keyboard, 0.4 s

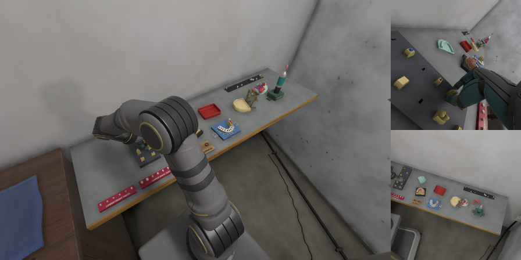R -192 580 439, 1 100 1, 83 -2 56, 4, tips 13 27 104, 13 49 106, 6 37 58. Base. Head -39 48. Camera 608, 0 74 68, 100 0 0

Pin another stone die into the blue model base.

> r7 x4 middle 0 0 -4
